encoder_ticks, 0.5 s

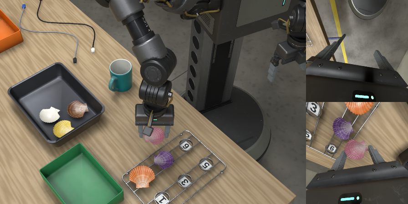R joints -21 132 -11 124 -40 14 -22, 352 -514 81, -2 -2 -100, -40 -92 3, 67. L joints 133 -10 -105 104 -56 35 -151, 380 -72 194, 0 0 -100, 0 100 0, 110. Torso joints 626. Base. Camera 997 -795 1111, -57 25 -78, 41 91 -1
1808,3552,1919,3460,1588,2209,1799,67,3558,1936,849,3231,1410,2447,328,110,626,0,0,2048

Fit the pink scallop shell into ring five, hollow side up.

1553,3607,2268,3361,1498,2232,1947,63,3557,1937,849,3232,1411,2446,328,110,626,0,0,2048
